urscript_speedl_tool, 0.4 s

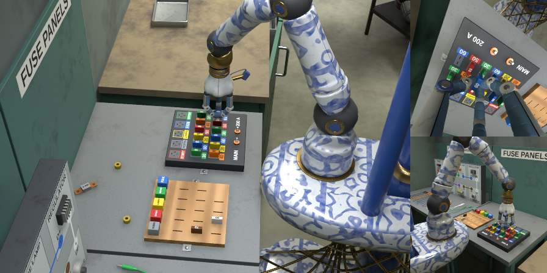R 52 1114 1323, 0 100 -2, -8 -2 -100, 2, tips 0 -12 145, 4 6 144, -5 6 144. Base. Camera 1212, 1 68 74, 100 -1 0

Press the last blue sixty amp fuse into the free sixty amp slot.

speedl(in_tool([-0.005, -0.113, 0.052, 0.00, 0.00, 0.00]), a=5)
rq_move(176)
set_thumb([0.000, 0.000, 0.000])
set_index([0.000, 0.000, 0.000])
set_middle([0.000, 0.000, 0.000])
set_base([0.000, 0.000, 0.000])
